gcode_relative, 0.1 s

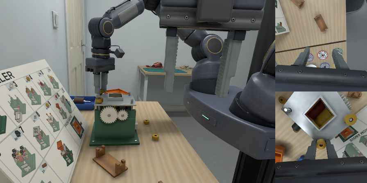R 519 -113 162, 0 0 -100, 62 79 0, 25. L 374 331 292, 0 0 -100, -96 27 0, 60. Base. Camera 490 553 345, -16 -95 -27, -99 15 6

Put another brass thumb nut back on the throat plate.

T1 G91 G1 X-0.1 Y-0.1 Z-0.6 A0.0 B0.0 C0.0 S12.5
